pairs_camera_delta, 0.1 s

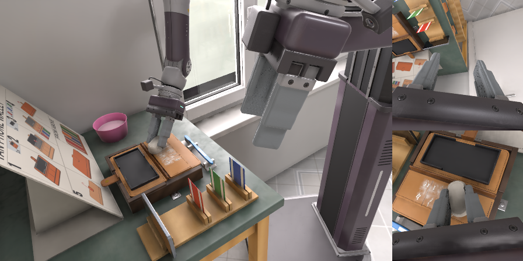R -109 30 753, -26 96 -9, -87 -19 46, 27. L 75 -13 316, -21 82 54, 5 56 -83, 59. Base. Camera 499, -12 -82 -56

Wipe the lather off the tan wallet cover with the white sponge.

R: position x=+18 y=+15 z=-24 rotation rx=+0.1 ry=+0.0 rz=-0.1 grip=-1 | L: position x=+1 y=+1 z=-1 | base forward=+0 left=+0 turn_left=+0.0
